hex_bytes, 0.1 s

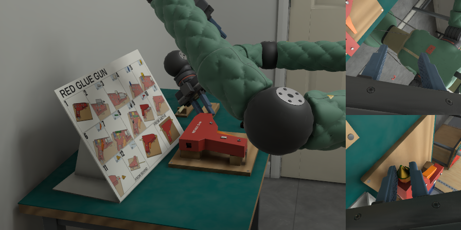R 91 534 1389, 43 62 -65, 69 -69 -21, 20. L 100 279 1247, 64 71 28, 66 -70 28, 50. Base. Camera 594, -1 36 93, 100 3 0

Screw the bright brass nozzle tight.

8068008088FA80D77AB7B8037FD8008008008008A9800800800
